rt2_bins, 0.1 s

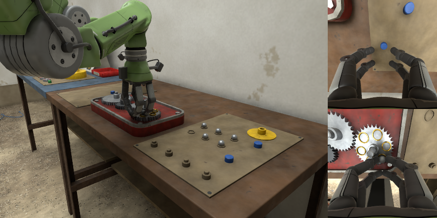R 345 -48 844, 0 0 -100, 2 -100 0, 12, tips 18 -13 146, 18 14 147, -18 7 144, -18 -7 144. L 581 326 832, 0 0 -100, 0 100 0, 36, tips 19 26 147, 18 -26 146, -18 -26 147, -18 25 147. Base. Camera -15 -624 1082, 59 74 -32, 78 -62 -1

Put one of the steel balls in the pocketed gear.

0 128 128 128 128 128 128 230 128 128 128 128 130 128 128 130 128 128 126 128 128 128 128 128 128 128 182 128 128 128 128 128 128 128 128 128 128 128 128 128 128 128
